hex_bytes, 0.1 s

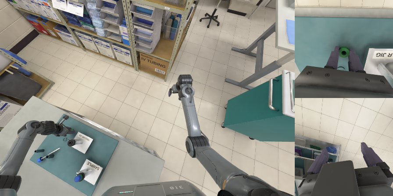R 224 767 330, 0 100 0, 100 0 7, 94. L -604 879 65, 0 100 0, 83 0 -56, 29. Base. Camera 909, 0 93 36, 100 0 0

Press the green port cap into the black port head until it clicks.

8008008008008008000007F9821736800800800FFF800800800
